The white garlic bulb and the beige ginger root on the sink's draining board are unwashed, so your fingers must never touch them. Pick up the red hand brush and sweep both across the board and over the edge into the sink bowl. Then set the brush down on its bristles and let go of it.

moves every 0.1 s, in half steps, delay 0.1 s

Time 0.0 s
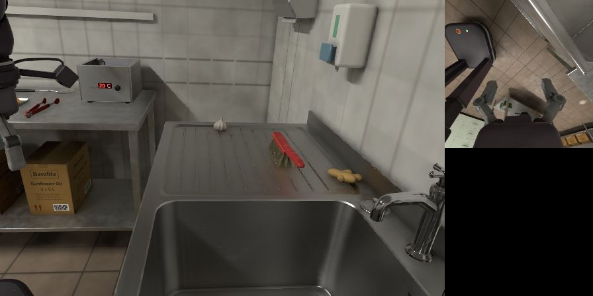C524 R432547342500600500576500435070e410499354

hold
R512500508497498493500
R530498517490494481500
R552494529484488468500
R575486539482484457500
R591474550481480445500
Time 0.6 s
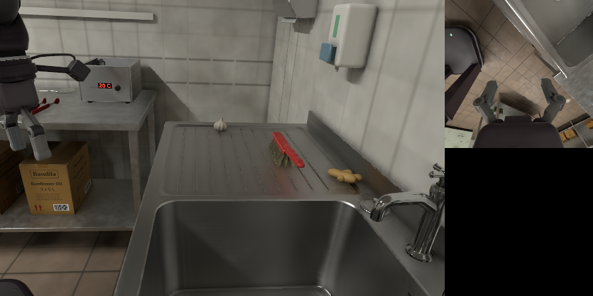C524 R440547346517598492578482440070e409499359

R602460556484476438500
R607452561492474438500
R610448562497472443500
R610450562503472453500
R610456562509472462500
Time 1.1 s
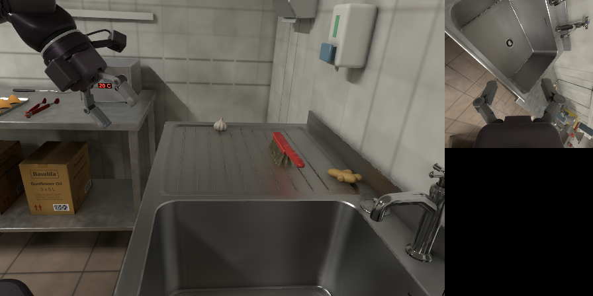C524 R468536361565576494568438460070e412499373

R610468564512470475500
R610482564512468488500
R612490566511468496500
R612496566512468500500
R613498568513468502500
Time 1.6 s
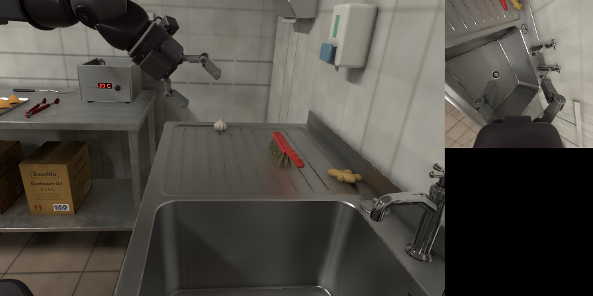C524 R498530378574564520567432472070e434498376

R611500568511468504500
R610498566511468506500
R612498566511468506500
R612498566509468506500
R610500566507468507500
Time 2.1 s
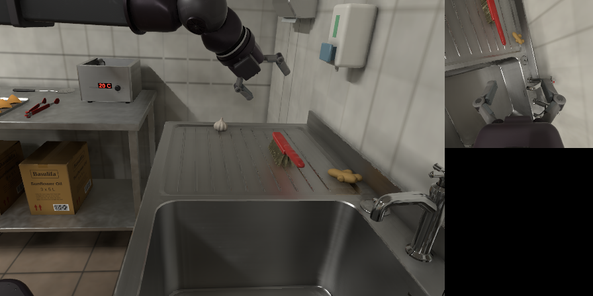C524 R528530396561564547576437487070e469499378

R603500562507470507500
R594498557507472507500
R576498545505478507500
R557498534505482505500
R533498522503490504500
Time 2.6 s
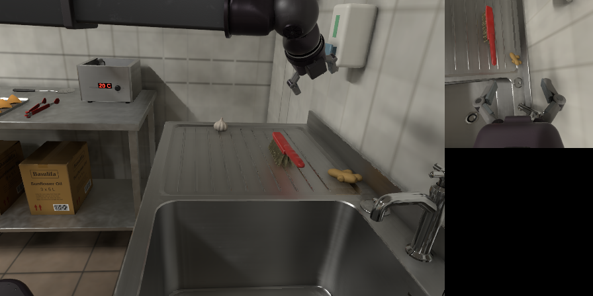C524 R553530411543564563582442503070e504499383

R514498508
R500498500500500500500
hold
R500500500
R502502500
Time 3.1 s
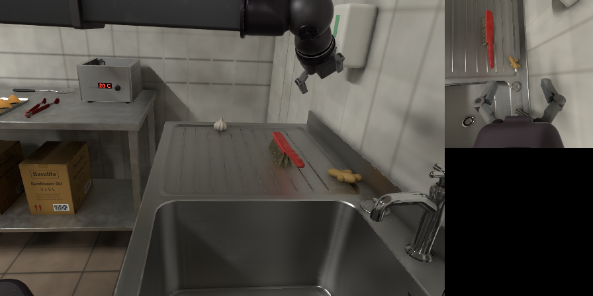C524 R556530413541564565582443505070e511499384

R500510500e502510500
R500520500e500520500
R500530500e500530500
R500538500e500536500
R500546500e502542502
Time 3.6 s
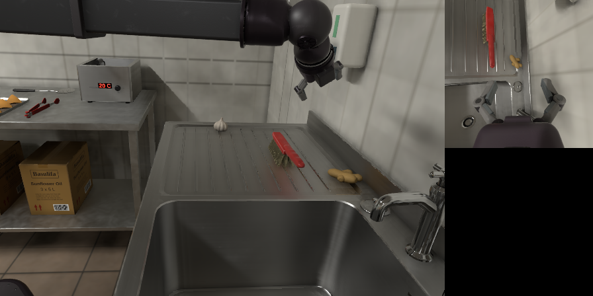C524 R556535413541564565582443505070e511502384

R500552500e503544504
R500558500e505544503
R500556500e503544504
R500552502e502544502
R500552500e502544502
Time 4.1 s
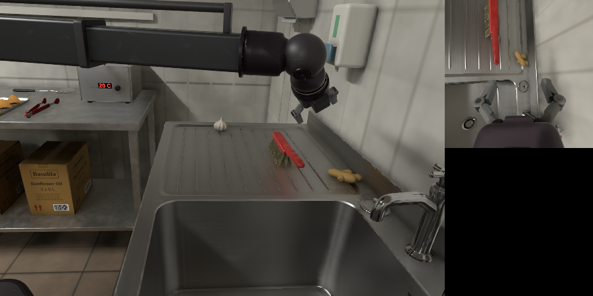C524 R556548413540565564583444506070e511515385

R500552500e502544500
R500552500e502544500
R500552500e502544500
R500550500e502544500
R500550500e502544500
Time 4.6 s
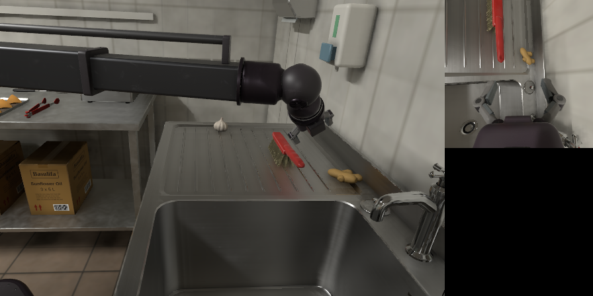C524 R556560413540565564583444506070e511527385

R500550500e502544500
R500552500e502544502
R500552500e502544500
R500552500e502544502
R500552500e502544500
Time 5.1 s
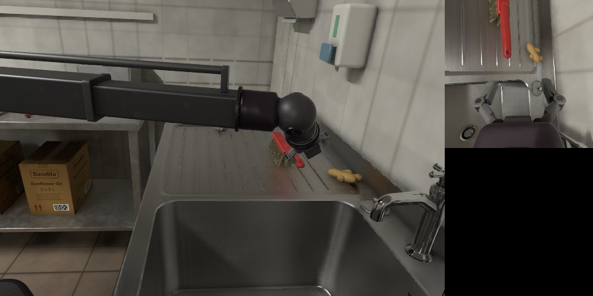C524 R556573413540565564583444506070e511540385

R500552500e502544502
R500552500e502544500
R500550500e502544500
R500548500e500544500
R500544500e500544498
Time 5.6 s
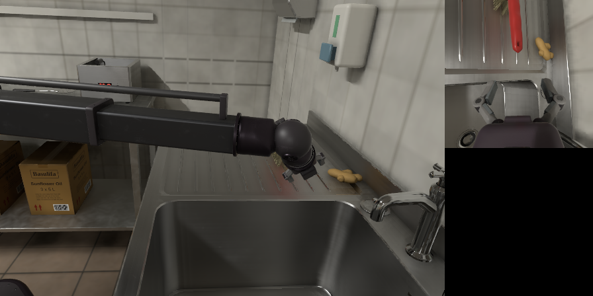C524 R556585413540565564582444505070e511552385

R500536500e499540496
R500522500e500526498
R500510500e500510500
hold
hold
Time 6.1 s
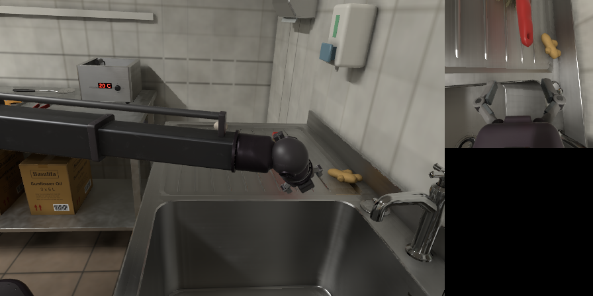C524 R556592413541564565582443505070e511561384

R500500502
R505500513
R511502524498500500500
R516504540496502499500
R516504554496502499500
R510502563
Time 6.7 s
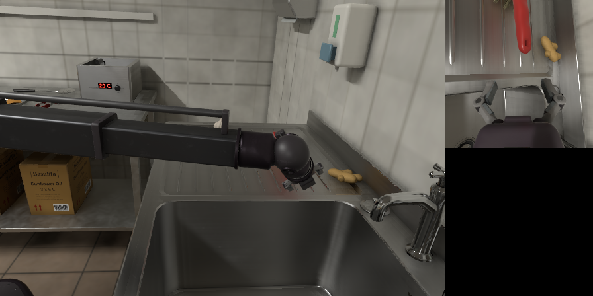C524 R558592418541565564582443505070e512561389

R507502566498502500490
R501502567
R498500565498500500485
R497500558
R496500545
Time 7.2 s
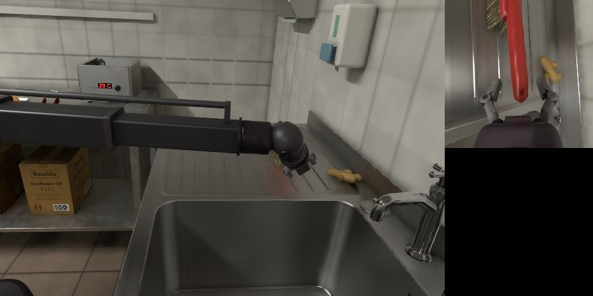C524 R559593436542566563582443505055e514561406

R496498533
R498498521
hold
R500500502500500500497
hold
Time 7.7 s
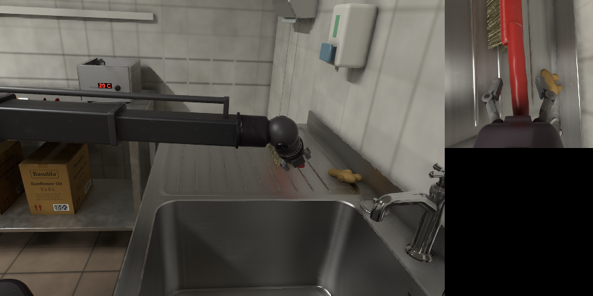C524 R559593443542566562582443506054e513560413

hold
hold
hold
R500500500500500500460
R500500500500500500460
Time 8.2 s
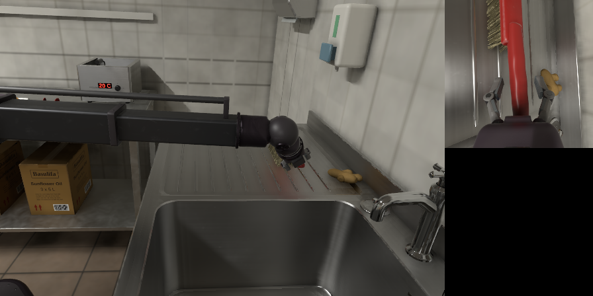C524 R559593443542566562582443506050e513560413

R500500500500500500460
R500500500502500500463
hold
hold
R496496503502502500500
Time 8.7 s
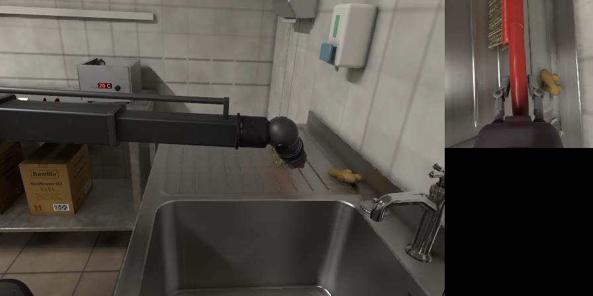C524 R559593443542566563582443505029e513561413

R491488504508504498500
R483480505516506497500
R473472507522510498500
R466464513526514497500
R459458518529516494500
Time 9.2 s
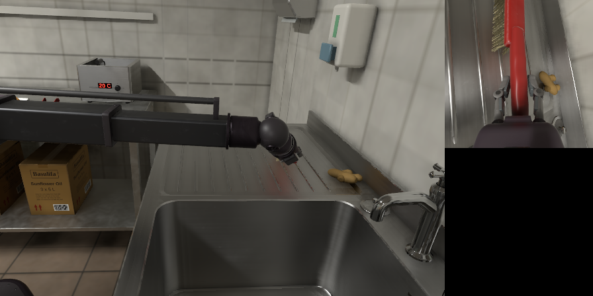C524 R554589445547557567581442493029e507561412

R454458525529516492500
R448464534525520493500
R440474546517524495500
R433482556511526496500
R428488561507528497500
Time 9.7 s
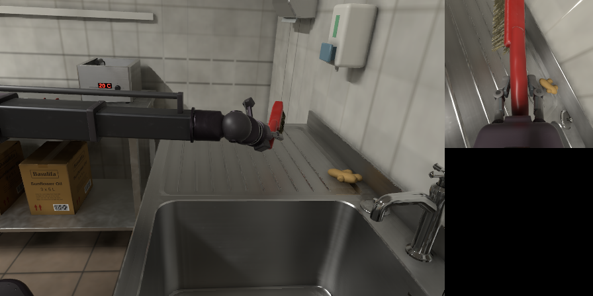C524 R540580454563541566574441466029e487560419

R425494567504528497500
R424496572502528498500
R424498574502530498500
R430498570502528498500
R437496567502526500500
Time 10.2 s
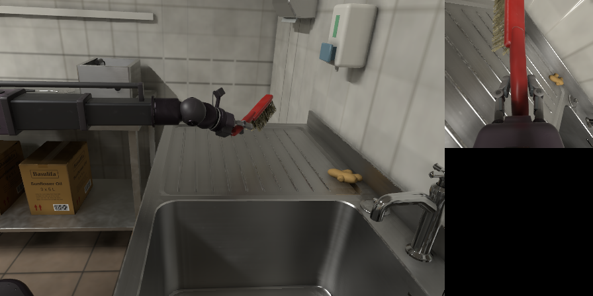C524 R520580473580539546560441446029e459561443

R445496562502522500500
R450496556502520500500
R453498554502518498500
R457498553504518497500
R457498553504518499500
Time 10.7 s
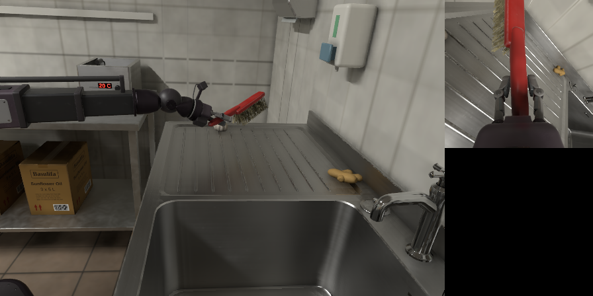C524 R506580489587539529548441435029e441561465

R458496555502520500500
R458496555502520498500
R453496564502522498500
R447496573502526498500
R442496582502528498500
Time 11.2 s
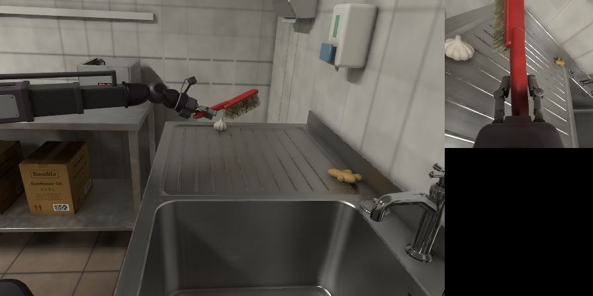C524 R494580505592539511534441426029e429561485

R443496586502528498500
R446496588502530498500
R448498589502530498500
R451500587500528500500
R455504582499526504500
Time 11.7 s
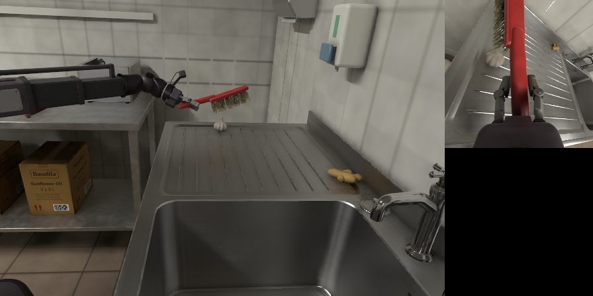C524 R479580529591538485511441420029e416561517

R463512574498522509500
R472520564499520515500
R483526548497516519500
R490528534498512521500
R497524525497506519500
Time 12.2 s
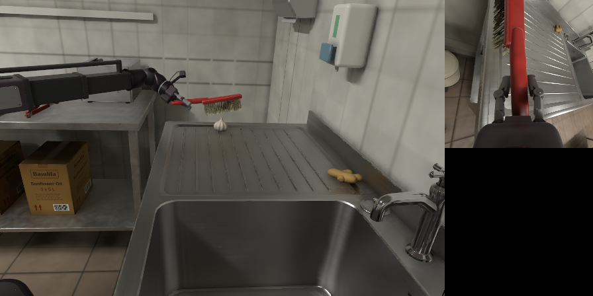C524 R471585546580549467504440420029e414561542

R499518516499504515500
R500510508500502508500
hold
hold
hold
R500496500500502498500
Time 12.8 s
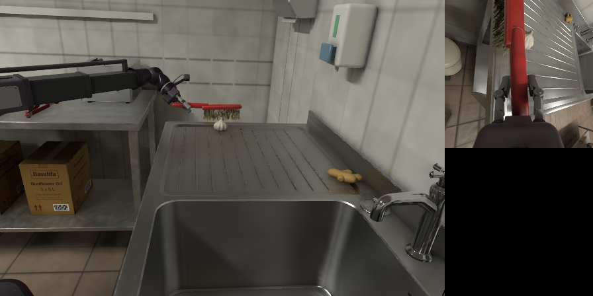C524 R471589549574557464508440421029e418561548

R501498494
R502500477500500500500
R504502455500500502500
R504504434501502504500
R505504422
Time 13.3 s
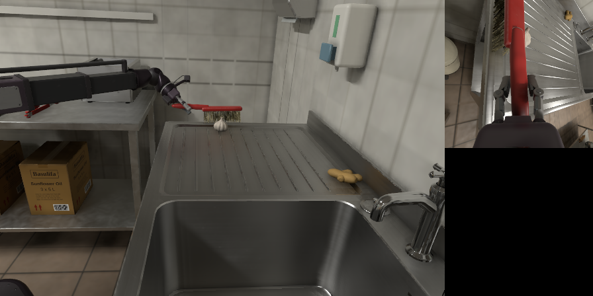C524 R472589544573558464509440421029e419561544

R507502407500500502500
R508500403500500502500
R507498399
R507498401
R506496401
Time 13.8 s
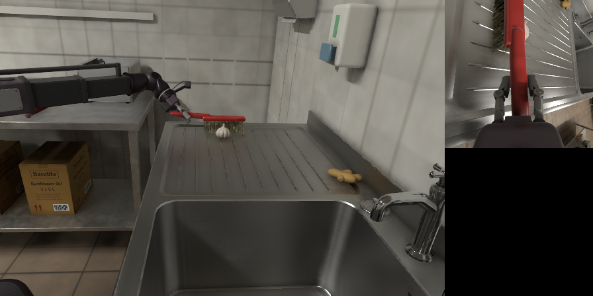C524 R474590520571561464511440420029e420561521

R506496401
R505496399
R507496401
R508496403
R506498401
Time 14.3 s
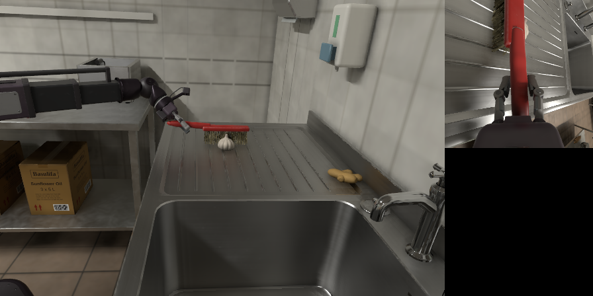C524 R475590493571561464510440420029e419561497

R506496401
R507496401
R507496401
R506496401
R506496401
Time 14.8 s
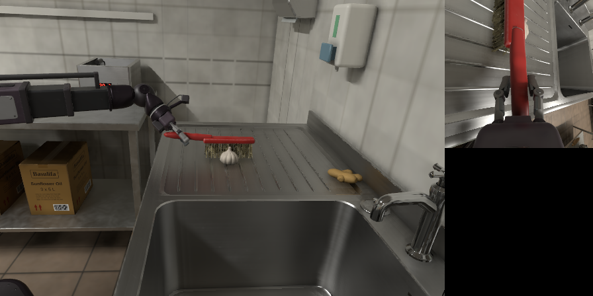C524 R477590465571561464510440420029e420561473

R506498403
R507498401
R507496401
R506496401
R506496401
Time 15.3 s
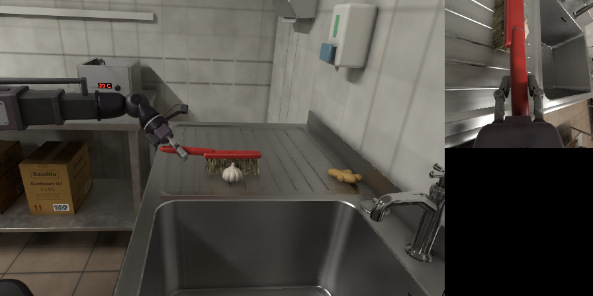C524 R479590438571561464511441420029e420561450

R507496401
R507496401
R506496403
R505494407499502496500
R506490415500502492500
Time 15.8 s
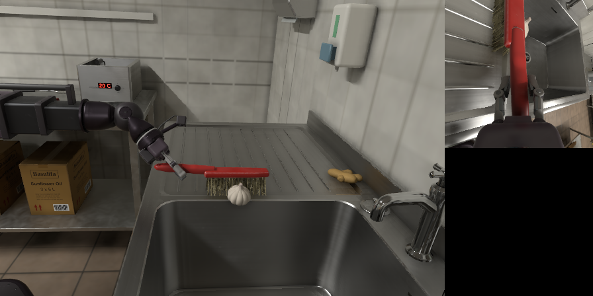C524 R481590411571561464510440420029e421561427

R510488433500502490500
R516484464500502488500
R528484499499502486500
R543482534499502486500
R555484563502504487500
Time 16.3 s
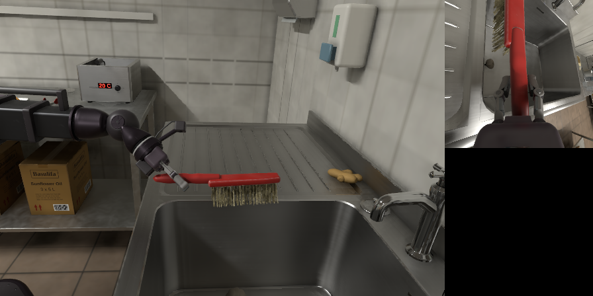C524 R485588398575555463504440420029e423561416

R562484580502504489500
R565484585500504490500
R565488585500504492500
R567492585501502494500
R567494585501502496500
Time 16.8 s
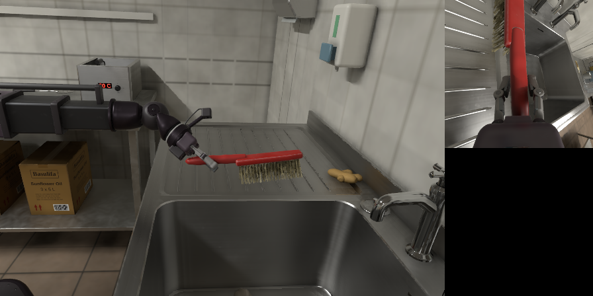C524 R501584418578548459496440420029e438561435

R569496584499504496500
R567496585500504498500
R567498585
R567498585502502498500
R569500583500504500500
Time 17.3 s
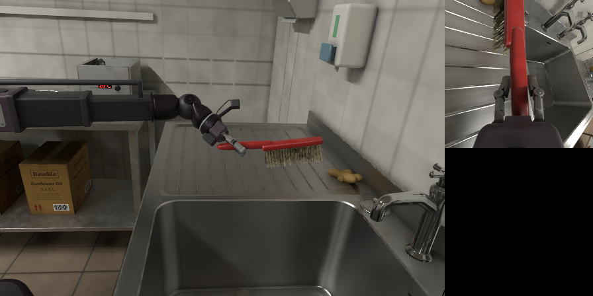C524 R520584441577548457493440420029e458561456

R569506583499504504500
R566512577502504508500
R560516570502502512500
R552516557500502512500
R541514545500502512500
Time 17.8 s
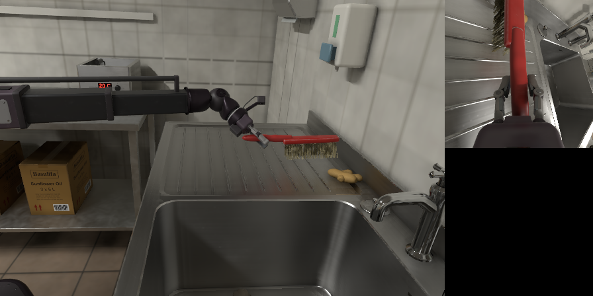C524 R538587462571554454494440420029e479561476

R528510529500502508500
hold
R500498502
hold
R500498500
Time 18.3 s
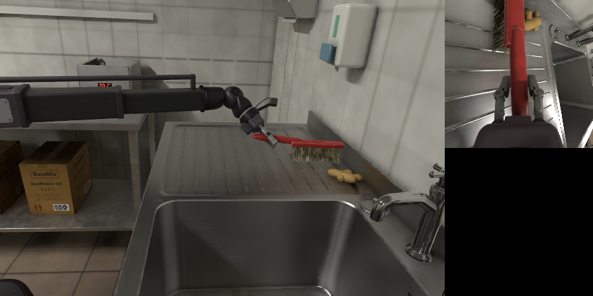C524 R545590469566559454498440420029e489561483

R504498497500500498500
R506498489500500500500
R510498480500502500500
R515498471500504500500
R519500470500508500500
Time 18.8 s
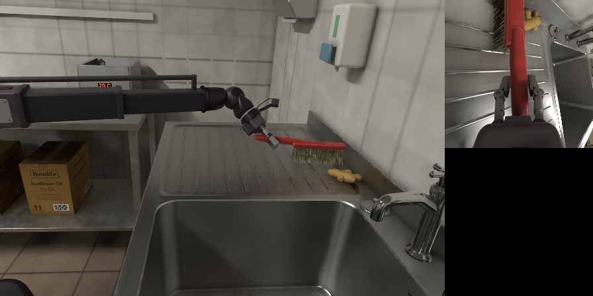C524 R546590466565559453498440420029e490561481

R518500476500512500500
R516498489500518500500
R512498500498524500500
R510498510500528498500
R511498516500528498500
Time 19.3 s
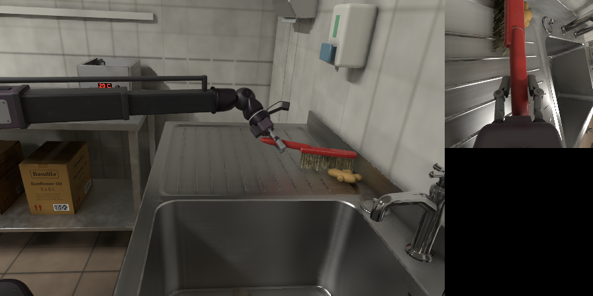C524 R550590461557561444487439421029e499561481

R512496520500530498500
R516496521500532498500
R518498519500532498500
R515498515500530498500
R512498510500530498500
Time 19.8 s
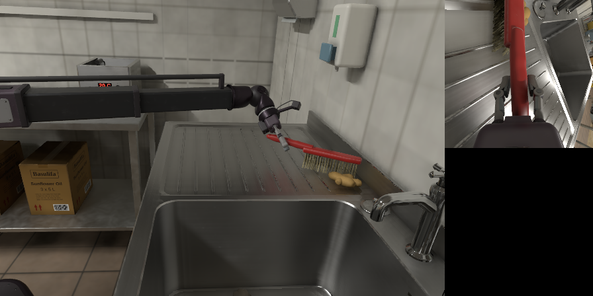C524 R554590466539560430465440428029e512561491

R509498502500530500500
R500498492500526500500
R488496478500522498500
R473496464498516498500
R459496455498508500500
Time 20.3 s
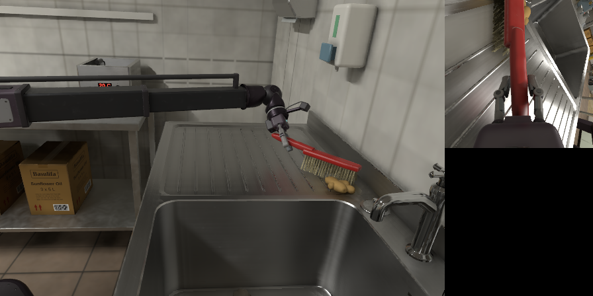C524 R555590465520560423448440439029e522561494

R449496447
R439496438500496498500
R437498435500492498500
R434496433498492500500
R435496429498490500500
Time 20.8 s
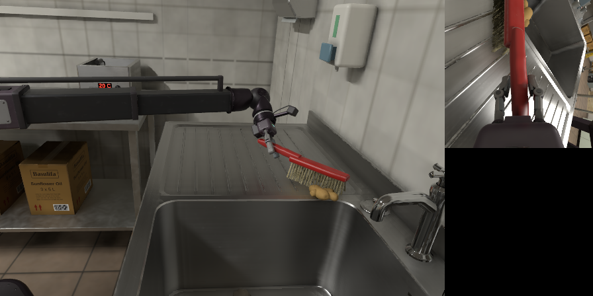C524 R541590451520560423448440439029e507561481

R435498427498488498500
R435496427498486498500
R439492428497486496500
R444488441497486493500
R453488466495484493500
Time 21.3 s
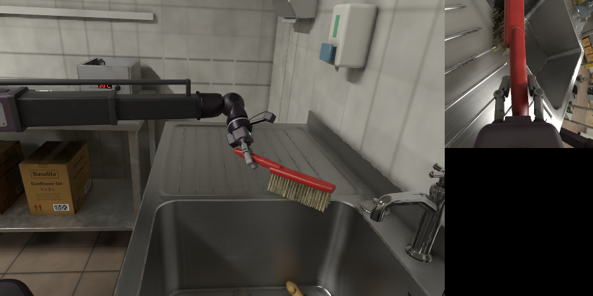C524 R524590431529559425455439434029e485561461

R460490495495482495500
R469494530497478494500
R476496557497476496500
R480498575498474500500
R486502578500476502500
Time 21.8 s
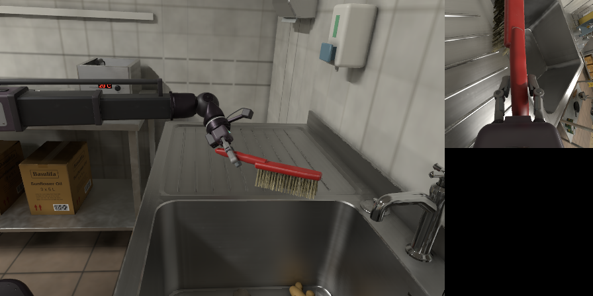C524 R514588433545556431466439428029e467561460

R492504565503480504500
R496506545503486506500
R501508524503492506500
R502508510503496507500
R503508504503498507500
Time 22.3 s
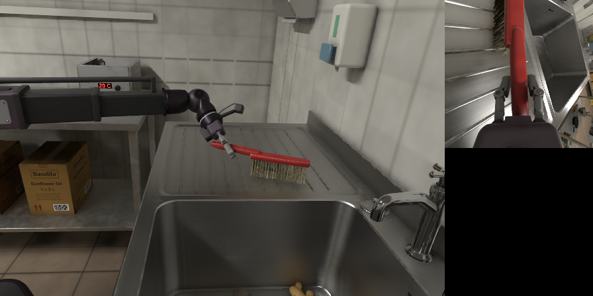C524 R512590448553560440482439423029e462561469

R504506499501500506500
R504506499501500506500
R502506500503500506500
hold
hold
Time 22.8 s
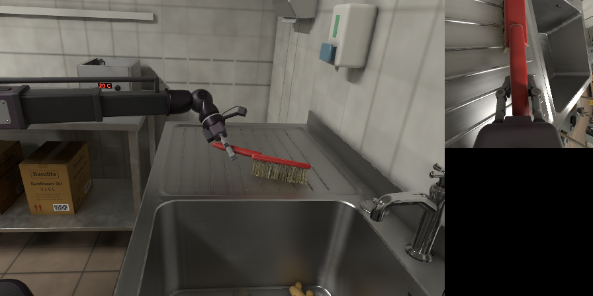C524 R513592448550564442486440421022e464561469

hold
R498498500503500493500
R496496501506500489500
R494492501511500482500
R494492503518500476500
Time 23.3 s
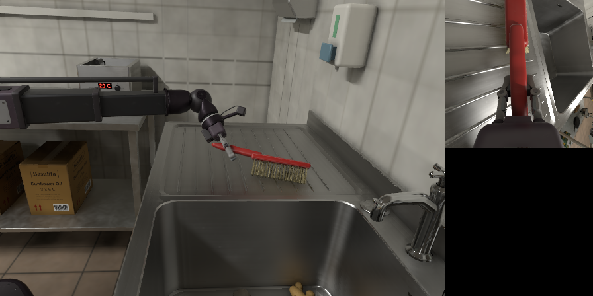C524 R512592448552564444484442420021e463561468

R495494505524498475500
R495496507526496477500
R495496507526496479500
R497496507529494480500
R497496507529494482500
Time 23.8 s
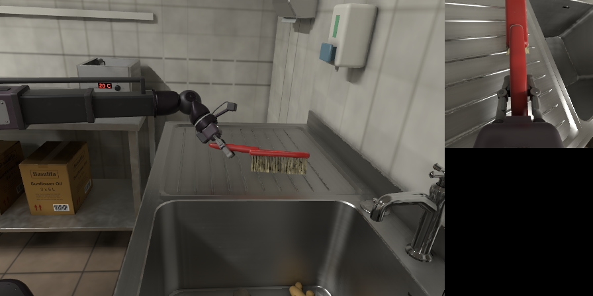C524 R511591450565563458476464410021e455561463

R497496507528494485500
R499494506522496488500
R501494504515498491500
R500496502507498495500
hold
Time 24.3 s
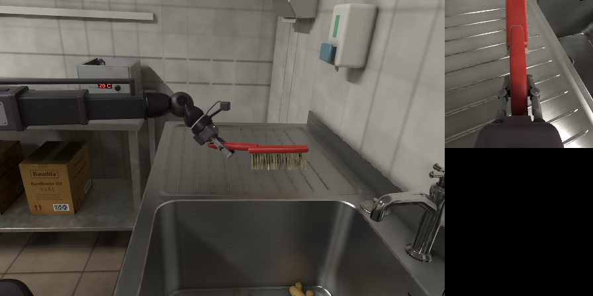C524 R511591451574562475477488403020e450561457

hold
hold
hold
R495502497504500499500
R491508496509500502500
R487510494511498506500
